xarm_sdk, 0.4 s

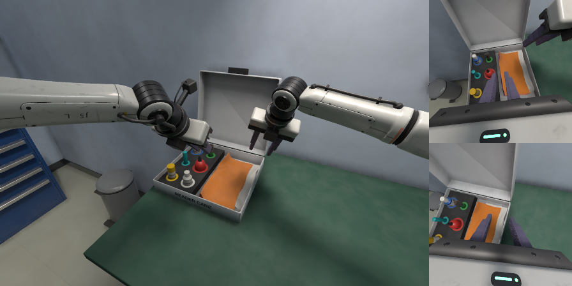R 663 -265 144, 47 -5 -88, -45 -87 -19, 50. L 626 -62 193, 53 -39 -75, -58 -81 0, 22. Base. Head -10 32. Camera 158 -16 503, 84 -15 -53, -17 -99 0
right.set_servo_cartesian([662.6, -264.9, 143.7, -167.5, -25.7, -32.5])
right.set_gripper_position(335)
left.set_servo_cartesian([625.8, -62.2, 192.7, 179.7, -41.3, -35.5])
left.set_gripper_position(148)
base.move(0.0, 0.0, 0.0)
head.move(-9.9, 32.0)

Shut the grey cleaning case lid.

right.set_servo_cartesian([602.7, -312.7, 150.1, -172.0, -26.7, -26.1])
right.set_gripper_position(508)
left.set_servo_cartesian([656.6, -77.4, 249.7, 179.9, -51.8, -35.6])
left.set_gripper_position(354)
